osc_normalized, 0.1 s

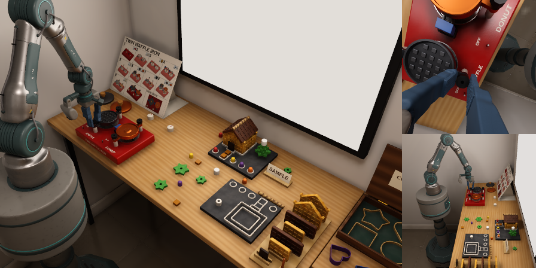R 377 212 102, 0 -1 -100, -98 -20 1, 25. Base. Camera -185 -1105 1139, 53 56 -63, 73 -68 0

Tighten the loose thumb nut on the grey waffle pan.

[0.004, 0.017, 0.000, -0.003, 0.000, -0.350, 0.76, 0.000, 0.000, 0.000]
